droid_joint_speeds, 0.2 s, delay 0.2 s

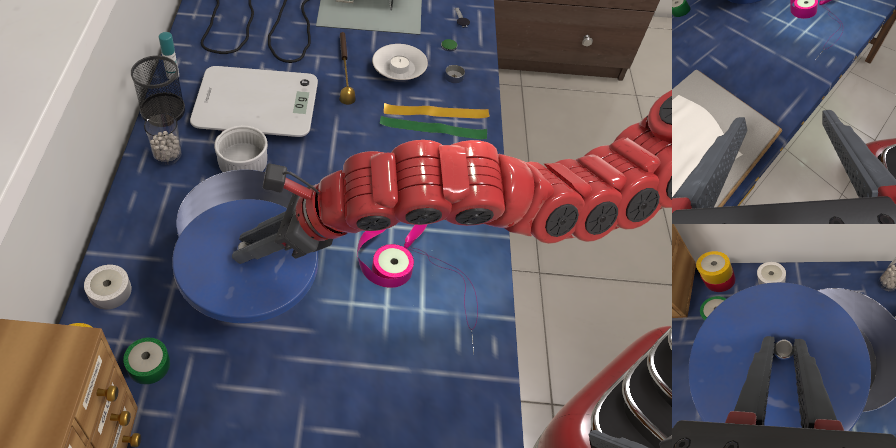R joints 44 18 -15 16 -38 -26 -157, 706 -565 150, 42 -57 -71, -81 -59 0, 20. L joints -34 12 29 18 95 -32 117, 584 -91 134, -1 -75 -66, -100 3 -2, 80. Torso joints 645. Camera 997 -53 944, -41 -46 -79, -77 64 3

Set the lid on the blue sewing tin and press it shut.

[0.20, 0.01, 0.06, -0.04, 0.23, 0.05, -0.13, 1.00, 0.00, 0.00, 0.00, 0.00, 0.00, 0.00, 0.00, 0.00, 0.000]
